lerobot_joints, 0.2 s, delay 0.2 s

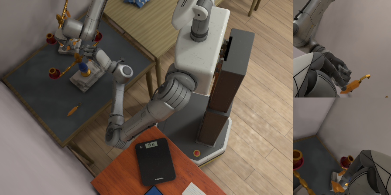R joints 107 27 -99 96 75 -75 105, 674 61 372, -10 -5 -99, 97 -21 -9, 4, tips 16 37 134, 17 65 136, 7 48 67, -11 46 61. L joints 34 34 -70 104 -78 -73 96, 608 56 336, 99 1 -17, -17 17 -97, 16, tips 15 -28 134, 17 -74 136, 7 -47 80, -11 -44 71. Torso joints 816. Base. Camera -29 705 1702, 17 -34 -92, -95 -31 -7
{"right_j1.pos": 107.0, "right_j2.pos": 26.7, "right_j3.pos": -98.9, "right_j4.pos": 95.7, "right_j5.pos": 75.1, "right_j6.pos": -75.3, "right_j7.pos": 105.3, "right_grip.pos": 4, "right_thumb_x.pos": 16.3, "right_thumb_y.pos": 36.6, "right_thumb_z.pos": 134.0, "right_index_x.pos": 16.7, "right_index_y.pos": 64.9, "right_index_z.pos": 135.8, "right_middle_x.pos": 7.3, "right_middle_y.pos": 48.5, "right_middle_z.pos": 67.3, "right_ring_x.pos": -10.7, "right_ring_y.pos": 46.2, "right_ring_z.pos": 60.5, "left_j1.pos": 33.6, "left_j2.pos": 34.0, "left_j3.pos": -70.0, "left_j4.pos": 104.3, "left_j5.pos": -78.4, "left_j6.pos": -73.2, "left_j7.pos": 96.3, "left_grip.pos": 16, "left_thumb_x.pos": 14.8, "left_thumb_y.pos": -27.9, "left_thumb_z.pos": 134.1, "left_index_x.pos": 16.9, "left_index_y.pos": -74.1, "left_index_z.pos": 136.0, "left_middle_x.pos": 6.6, "left_middle_y.pos": -46.9, "left_middle_z.pos": 79.9, "left_ring_x.pos": -10.6, "left_ring_y.pos": -43.6, "left_ring_z.pos": 71.1, "t1.pos": 816.0, "forward.pos": 0.0, "left.pos": 0.0, "turn_left.pos": 0.0}

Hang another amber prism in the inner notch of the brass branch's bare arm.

{"right_j1.pos": 107.5, "right_j2.pos": 23.6, "right_j3.pos": -97.6, "right_j4.pos": 92.5, "right_j5.pos": 77.6, "right_j6.pos": -77.9, "right_j7.pos": 108.3, "right_grip.pos": 0, "right_thumb_x.pos": 17.3, "right_thumb_y.pos": 48.1, "right_thumb_z.pos": 131.0, "right_index_x.pos": 18.7, "right_index_y.pos": 53.0, "right_index_z.pos": 131.8, "right_middle_x.pos": 7.2, "right_middle_y.pos": 48.5, "right_middle_z.pos": 67.7, "right_ring_x.pos": -10.7, "right_ring_y.pos": 45.4, "right_ring_z.pos": 61.0, "left_j1.pos": 36.6, "left_j2.pos": 34.5, "left_j3.pos": -71.0, "left_j4.pos": 100.7, "left_j5.pos": -85.9, "left_j6.pos": -73.4, "left_j7.pos": 94.0, "left_grip.pos": 16, "left_thumb_x.pos": 14.9, "left_thumb_y.pos": -28.6, "left_thumb_z.pos": 134.1, "left_index_x.pos": 16.8, "left_index_y.pos": -73.8, "left_index_z.pos": 135.9, "left_middle_x.pos": 6.5, "left_middle_y.pos": -46.9, "left_middle_z.pos": 79.8, "left_ring_x.pos": -10.6, "left_ring_y.pos": -43.5, "left_ring_z.pos": 70.7, "t1.pos": 816.0, "forward.pos": 0.0, "left.pos": 0.0, "turn_left.pos": 0.0}
